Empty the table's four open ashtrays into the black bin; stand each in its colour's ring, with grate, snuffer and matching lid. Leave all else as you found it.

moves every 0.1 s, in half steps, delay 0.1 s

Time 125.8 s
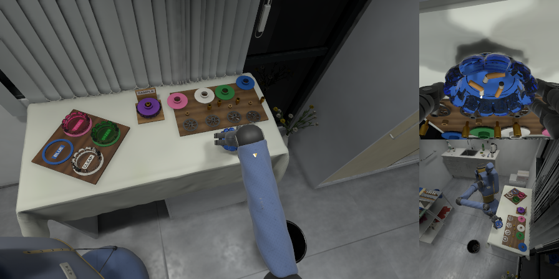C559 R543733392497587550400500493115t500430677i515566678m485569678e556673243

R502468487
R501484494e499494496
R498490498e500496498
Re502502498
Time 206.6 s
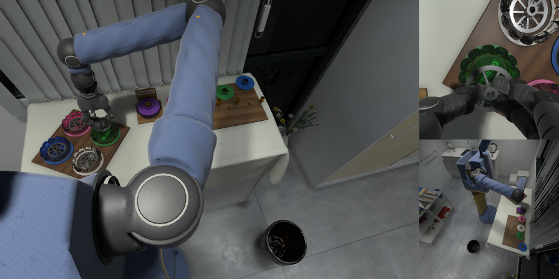C559 R397724403493600498402493481010t500482677i515514678m485515678e504605419

R497500496
R497512496
R497530495
R494552491
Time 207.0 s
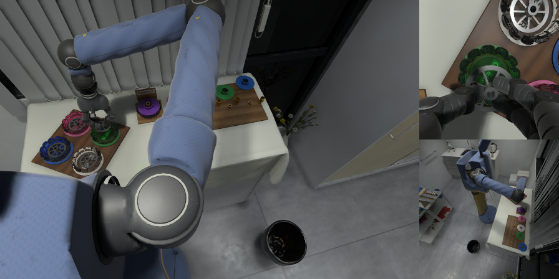C559 R397727403493600498402493481010t500482677i515514678m485515678e503607419

R494566491e488546502
R497558495
R499540496
R499522496
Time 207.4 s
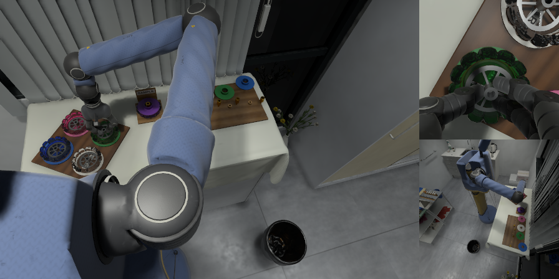C559 R397739402493600498402493481010t500482677i515514678m485515678e501615419

R499512496
hold
hold
hold
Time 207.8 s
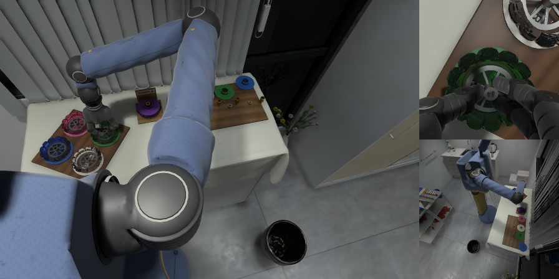C559 R397741402493600498402493481010t500482677i515514678m485515678e501616419

Rm500494498
R500496498t500504498i500496498m500497498
Rt500499499i500502499m500502499
R497496496t500496500i500505500m500505500
